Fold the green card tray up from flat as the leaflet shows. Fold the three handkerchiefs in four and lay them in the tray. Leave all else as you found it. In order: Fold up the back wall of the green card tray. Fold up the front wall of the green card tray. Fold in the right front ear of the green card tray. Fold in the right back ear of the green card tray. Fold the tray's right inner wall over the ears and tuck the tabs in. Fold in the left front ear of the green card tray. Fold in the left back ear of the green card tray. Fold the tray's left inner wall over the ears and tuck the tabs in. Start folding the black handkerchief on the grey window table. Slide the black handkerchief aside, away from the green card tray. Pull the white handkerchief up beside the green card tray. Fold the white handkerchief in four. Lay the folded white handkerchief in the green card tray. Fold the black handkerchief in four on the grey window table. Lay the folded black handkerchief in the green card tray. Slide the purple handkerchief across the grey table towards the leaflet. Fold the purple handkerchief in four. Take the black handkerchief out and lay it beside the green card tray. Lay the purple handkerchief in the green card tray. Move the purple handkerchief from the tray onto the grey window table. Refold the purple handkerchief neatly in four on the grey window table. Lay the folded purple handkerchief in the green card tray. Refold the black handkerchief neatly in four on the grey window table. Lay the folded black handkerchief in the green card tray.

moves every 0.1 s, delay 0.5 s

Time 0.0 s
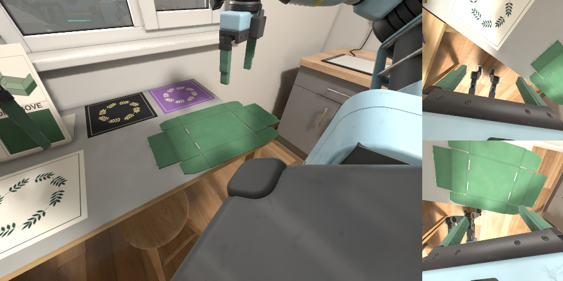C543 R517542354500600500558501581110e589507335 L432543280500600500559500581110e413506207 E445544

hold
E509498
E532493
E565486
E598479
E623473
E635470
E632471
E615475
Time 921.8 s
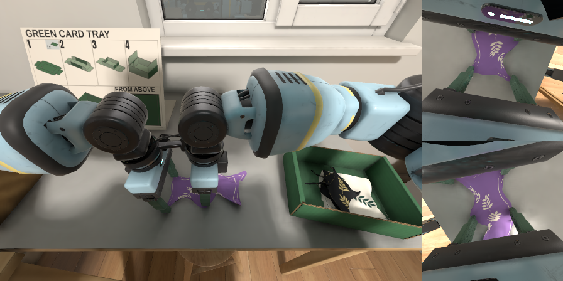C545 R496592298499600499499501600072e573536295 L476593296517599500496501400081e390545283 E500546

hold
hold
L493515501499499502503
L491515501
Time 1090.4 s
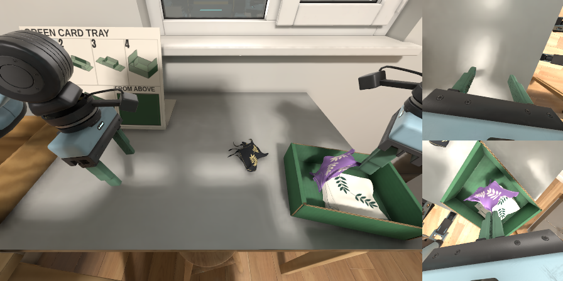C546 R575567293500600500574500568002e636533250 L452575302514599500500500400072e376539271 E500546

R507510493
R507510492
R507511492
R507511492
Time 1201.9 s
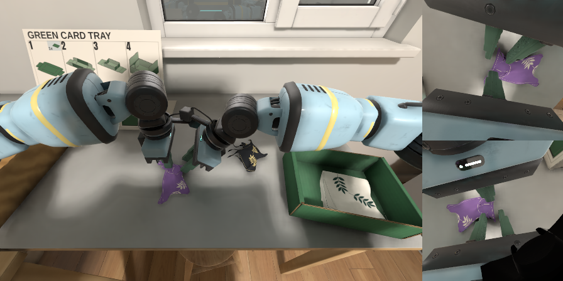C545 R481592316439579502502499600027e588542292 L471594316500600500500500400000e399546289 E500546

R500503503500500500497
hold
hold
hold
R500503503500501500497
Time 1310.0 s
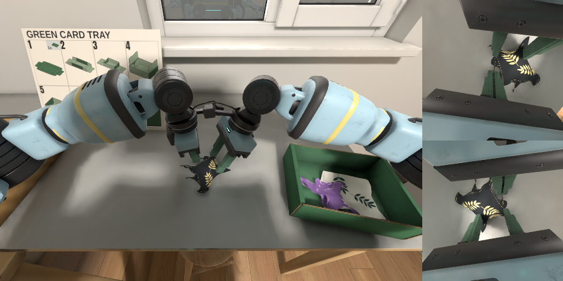C546 R503592317458590487473501596048e594552289 L490594320515599500514498401002e411552292 E500546

L492500497
L491500497500499500500
L491500496500498500500
L491500496
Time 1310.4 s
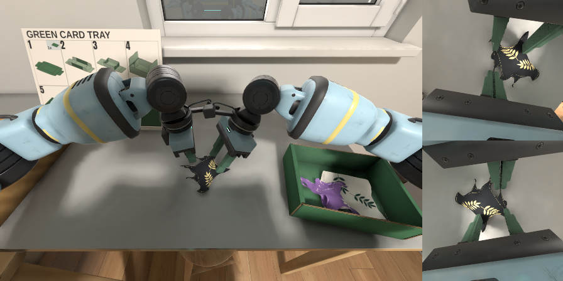C546 R503592317458590487473501596048e594552289 L487592319515599500515498401002e408551291 E500546

L491500496499498501500
L491501495
L492501496
L492501496500499501500
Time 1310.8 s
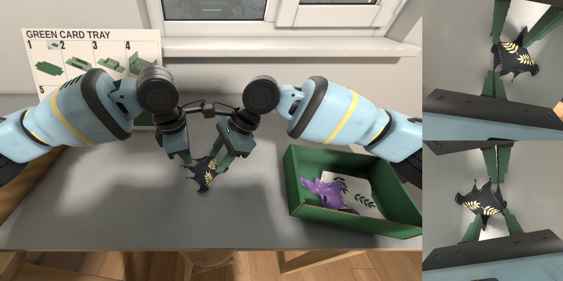C546 R502592317458590487473501596048e594552289 L484592318516599501517498402002e404552290 E500546

hold
L497501500
L497501500499500501500
hold
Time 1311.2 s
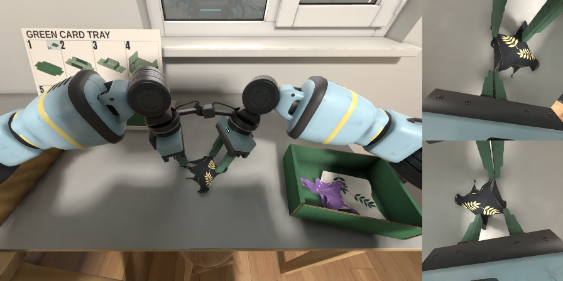C546 R502592317458590486473502596048e593552289 L482591316516599501520498402002e402552289 E500546

hold
hold
hold
hold
hold
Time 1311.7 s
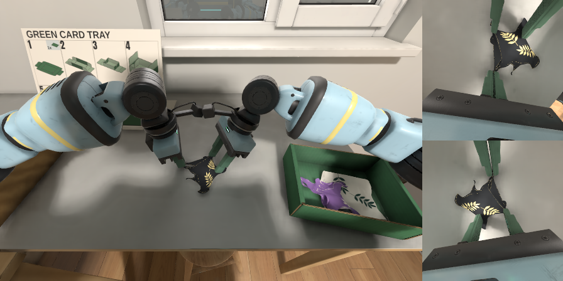C546 R502592317457589486473502596048e593552289 L480591315516599501521498402002e400552288 E500546

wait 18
L499501499
L500501497
L500501496
L501502496500500501507
hold
hold
hold
L501501500499500500505
L501500500
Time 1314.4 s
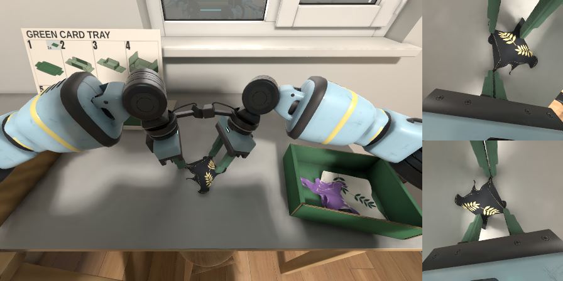C546 R502592317457589486473502596048e593552289 L481591314516599501521498402002e400552288 E500546

L500499501
L500496501
L500493501
L501490501500501500500
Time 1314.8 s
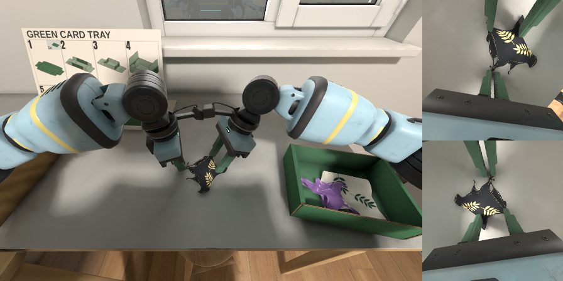C546 R502592317458590487473502596048e594552289 L481592313515599502521498402008e400552288 E500546

L501489501500502500500
L500493501
L500498501
hold
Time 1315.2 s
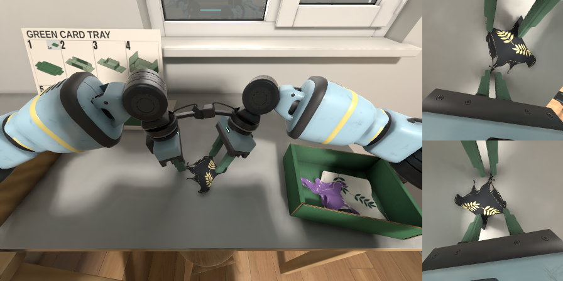C546 R502592317458590487473502596048e594552289 L481591313515599501521498402013e401552288 E500546

hold
L501499498500502501500
L501499495500503501503
L502499492500505501500
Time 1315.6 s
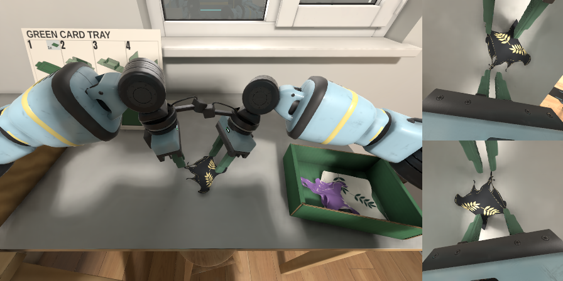C546 R502592317458590487473502596048e594552289 L481587313515599501519498402013e401550289 E500546

L502500490500507501504
L503501488499509502500
L503502489499509502500e501496501
L503502491500507501500
L502502494500505500500
